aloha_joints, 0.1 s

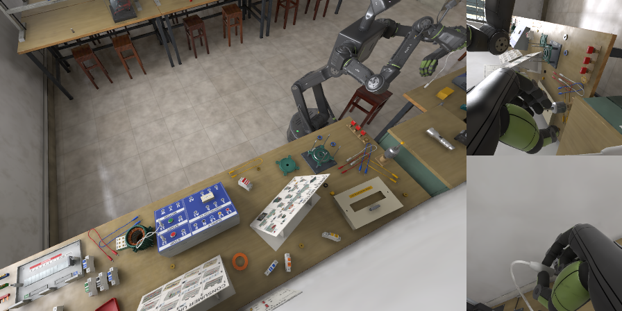R joints 93 24 -34 108 42 -93 120, 519 -62 1406, 55 80 -23, 83 -56 1, 0, tips 18 36 106, 19 57 107, 7 45 63, -10 43 56, -22 41 51. L joints 88 35 -60 97 112 -73 -73, 470 22 1148, 47 -35 -81, 58 81 -1, 25, tips 15 -27 124, 21 -67 125, 4 -67 125, -13 -67 122, -28 -70 109. Torso joints 413. Base. Camera 538 -1498 2018, -41 31 -86, 65 76 -4
[1.533, 0.606, -1.039, 1.699, 1.957, -1.272, -1.271, 0.26, 0.015, -0.027, 0.124, 0.021, -0.067, 0.125, 0.004, -0.067, 0.125, -0.013, -0.067, 0.122, -0.028, -0.070, 0.109, 1.620, 0.416, -0.594, 1.889, 0.730, -1.631, 2.087, 0.00, 0.018, 0.036, 0.106, 0.019, 0.057, 0.107, 0.007, 0.045, 0.063, -0.010, 0.043, 0.056, -0.022, 0.041, 0.051, 0.413, 0.000, 0.000, 0.000]

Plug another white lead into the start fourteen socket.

[1.532, 0.606, -1.039, 1.698, 1.957, -1.272, -1.273, 0.26, 0.016, -0.026, 0.124, 0.021, -0.068, 0.125, 0.004, -0.067, 0.125, -0.013, -0.067, 0.122, -0.028, -0.069, 0.109, 1.619, 0.416, -0.595, 1.888, 0.730, -1.629, 2.085, 0.00, 0.019, 0.046, 0.101, 0.021, 0.047, 0.102, 0.007, 0.044, 0.063, -0.010, 0.043, 0.056, -0.021, 0.041, 0.051, 0.413, 0.000, 0.000, 0.000]
